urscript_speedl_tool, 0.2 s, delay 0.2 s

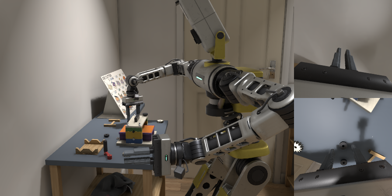R -89 458 1606, 0 100 0, -85 0 -52, 50. L -62 342 784, -99 0 -12, 0 -100 0, 13. Base. Camera 511, -1 21 98, 100 2 0

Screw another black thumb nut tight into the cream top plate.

speedl(in_tool([0.000, 0.000, 0.018, 0.00, 0.00, 0.00]), a=5) # right
rq_move(139) # right
speedl(in_tool([0.000, 0.000, 0.000, 0.00, 0.00, 0.00]), a=5) # left
rq_move(225) # left
set_base([0.000, 0.000, 0.00])
